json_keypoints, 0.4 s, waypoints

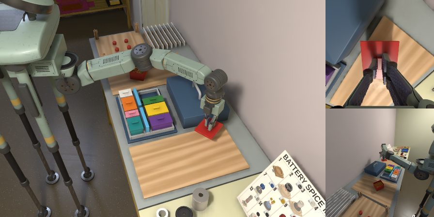R 852 -217 103, 0 0 -100, 76 -64 0, 10. Base. Camera 609 -1097 1082, 3 71 -70, 100 -5 -1
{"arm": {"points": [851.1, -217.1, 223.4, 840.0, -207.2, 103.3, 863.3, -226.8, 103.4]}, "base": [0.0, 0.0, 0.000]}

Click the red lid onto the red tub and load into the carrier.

{"arm": {"points": [810.6, -158.2, 255.6, 803.2, -151.9, 135.6, 818.4, -164.9, 135.6]}, "base": [0.0, -0.3, 0.000]}
